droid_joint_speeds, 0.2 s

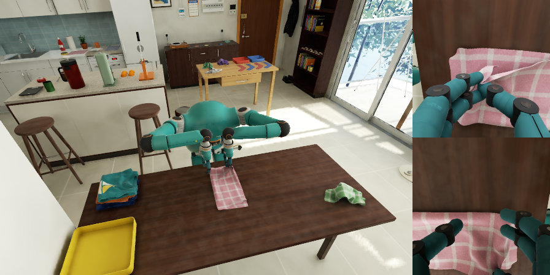R joints 128 63 -73 126 107 -90 -88, 390 -92 91, 0 -1 -100, -100 0 0, 48, tips 0 -33 145, 12 32 147, -12 33 147. L joints 126 53 -74 127 -78 89 103, 363 47 62, 0 1 -100, 100 1 0, 0, tips 0 4 145, 12 -5 148, -12 0 145. Torso joints 313. Base. Camera 1296 -240 959, -81 14 -58, 20 98 -5

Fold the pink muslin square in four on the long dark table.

[0.00, 0.00, 0.00, 0.00, 0.00, 0.00, 0.00, 0.62, 0.000, 0.000, 0.000, 0.000, 0.000, 0.000, 0.000, 0.000, 0.000, 0.00, 0.00, 0.00, 0.00, 0.00, 0.00, 0.00, 1.00, 0.000, 0.000, 0.000, 0.000, 0.000, 0.000, 0.000, 0.000, 0.000, 0.000, 0.000, 0.000, 0.00]
